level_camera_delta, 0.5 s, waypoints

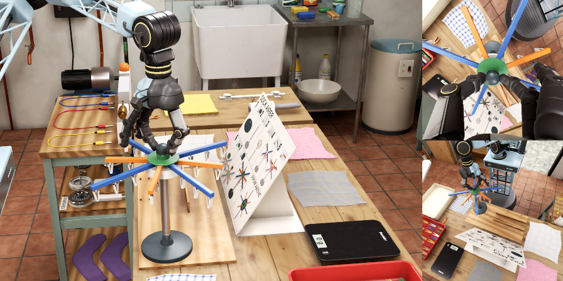R -121 601 1268, 1 100 0, -84 1 54, 26, tips 0 -26 176, 30 94 176, 0 23 178, -30 95 176. Camera 1714, 0 42 91, 100 0 0

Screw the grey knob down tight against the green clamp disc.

R500499499500447500507t500495500i500500500m500504500r500501500
